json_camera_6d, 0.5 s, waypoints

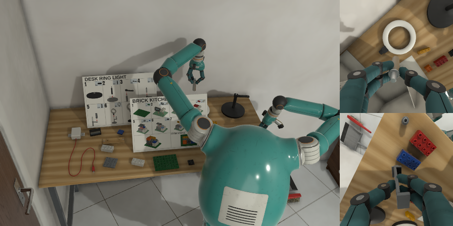R 507 99 1876, -19 64 74, -69 45 -57, 0, tips 0 -7 145, 12 8 146, -12 8 146. L 146 -183 1952, -4 75 66, 86 36 -37, 7, tips 0 12 145, 12 -12 146, -12 -13 147. Base. Camera 1416, 3 -75 -67
{"right": {"position": [0.507, 0.099, 1.876], "rotation": [0.703, 0.617, -0.354, -0.685, 0.455, -0.569], "gripper": 0.000, "thumb": [0.000, -0.007, 0.145], "index": [0.012, 0.008, 0.146], "middle": [-0.012, 0.008, 0.146]}, "left": {"position": [0.146, -0.183, 1.952], "rotation": [0.517, -0.546, 0.659, 0.855, 0.364, -0.368], "gripper": 0.007, "thumb": [0.000, 0.012, 0.145], "index": [0.012, -0.012, 0.146], "middle": [-0.012, -0.013, 0.147]}, "base": [0.000, 0.000, 0.000]}

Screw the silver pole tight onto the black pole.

{"right": {"position": [0.507, 0.099, 1.876], "rotation": [0.703, 0.617, -0.354, -0.685, 0.454, -0.569], "gripper": 0.000, "thumb": [0.000, 0.018, 0.130], "index": [0.012, -0.016, 0.132], "middle": [-0.012, -0.016, 0.132]}, "left": {"position": [0.277, -0.195, 1.976], "rotation": [0.065, -0.654, 0.753, 0.997, 0.068, -0.027], "gripper": 0.000, "thumb": [0.000, -0.012, 0.132], "index": [0.012, 0.007, 0.137], "middle": [-0.012, 0.008, 0.137]}, "base": [0.000, 0.000, 0.000]}
